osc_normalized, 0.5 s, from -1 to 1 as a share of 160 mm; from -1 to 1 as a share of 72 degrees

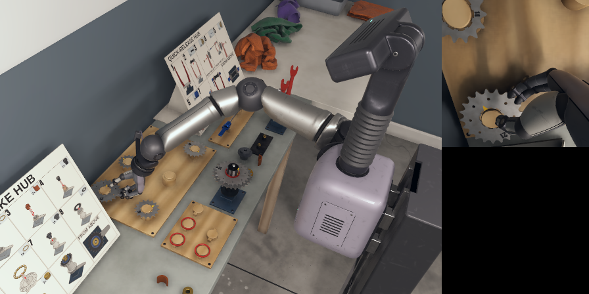R 633 42 862, 75 45 -49, -42 -25 -87, 22, tips 13 22 104, 20 56 105, 5 57 105, -8 34 55. Base. Camera 70 747 1816, 26 -71 -66, -90 -43 10

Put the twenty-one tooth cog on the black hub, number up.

[-0.034, -0.016, -0.035, 0.050, -0.083, 0.006, 0.83, 0.000, 0.055, 0.000, 0.001, -0.048, 0.000, 0.000, -0.049, 0.000, 0.000, 0.000, 0.000, 0.000, 0.000, 0.000]
